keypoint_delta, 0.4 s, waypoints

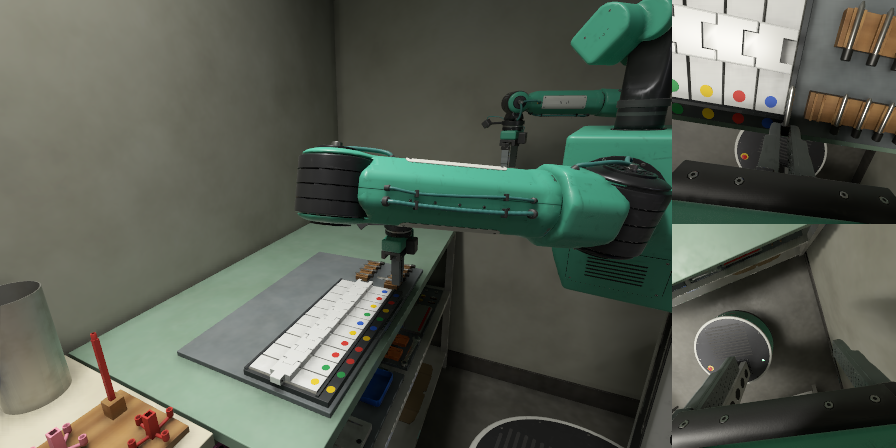R 592 198 1213, 0 100 0, 61 0 79, 110. L 140 404 795, 0 100 1, 46 0 89, 9. Base. Camera 465, -1 30 95, 100 4 0

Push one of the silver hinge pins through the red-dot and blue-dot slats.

R499500500501500500501499500 L475514459495500492503500508 B500500500
